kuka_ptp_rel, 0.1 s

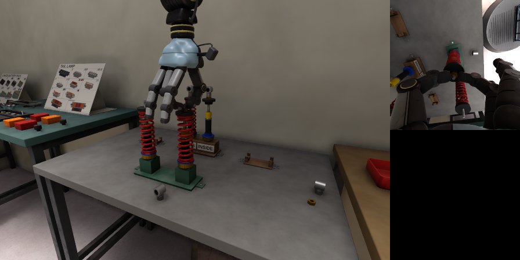R joints -34 32 -44 115 30 46 172, 639 -14 235, -1 -1 -100, -94 34 0, 13, tips 0 -21 158, 30 94 176, 0 16 160, -30 94 176. Torso joints 509. Camera 141 -244 343, 89 35 -30, 37 -93 0

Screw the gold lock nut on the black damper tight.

GRIP(24.6)
SET_index({index_x 0.0, index_y 9.1, index_z -5.1})
SET_ring({ring_x 0.0, ring_y 9.1, ring_z -5.0})
